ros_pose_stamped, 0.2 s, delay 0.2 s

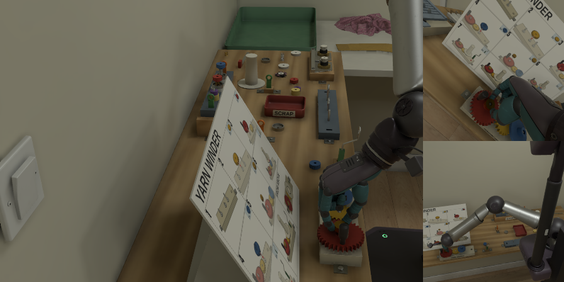R 322 621 56, 0 0 -100, 99 17 1, 5, tips 5 33 123, 18 62 125, 7 45 70, -10 42 62, -22 40 57. Base. Camera 406 1445 673, 15 -86 -48, -99 -16 -3
pose: {position: {x: 0.3219, y: 0.6214, z: 0.0559}, orientation: {x: 0.645, y: 0.764, z: 0.003, w: 0.001}}
gripper: {position: 0.0052}
thumb: {thumb_x: 0.0048, thumb_y: 0.0330, thumb_z: 0.1227}
index: {index_x: 0.0185, index_y: 0.0618, index_z: 0.1254}
middle: {middle_x: 0.0065, middle_y: 0.0445, middle_z: 0.0704}
ring: {ring_x: -0.0097, ring_y: 0.0421, ring_z: 0.0619}
little: {little_x: -0.0217, little_y: 0.0405, little_z: 0.0566}
base: {forward: 0.0000, left: 0.0000, turn_left: 0.000}

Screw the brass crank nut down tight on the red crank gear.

pose: {position: {x: 0.3193, y: 0.6243, z: 0.0570}, orientation: {x: 0.645, y: 0.764, z: 0.003, w: -0.001}}
gripper: {position: 0.0162}
thumb: {thumb_x: 0.0135, thumb_y: 0.0245, thumb_z: 0.1236}
index: {index_x: 0.0155, index_y: 0.0687, index_z: 0.1252}
middle: {middle_x: 0.0065, middle_y: 0.0445, middle_z: 0.0700}
little: {little_x: -0.0215, little_y: 0.0405, little_z: 0.0567}
base: {forward: -0.0002, left: 0.0001, turn_left: 0.001}
